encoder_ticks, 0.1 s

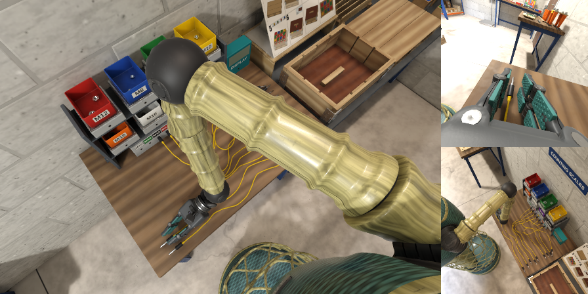R joints 99 -9 8 116 -64 64 -19, 494 106 47, 9 89 -44, 99 -10 -1, 25. Torso joints 771. Camera 306 33 984, 29 -28 -92, -72 -70 -2
3179,1942,2138,3366,1318,2778,1829,25,771

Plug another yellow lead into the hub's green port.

3164,1940,2137,3351,1321,2776,1828,25,771
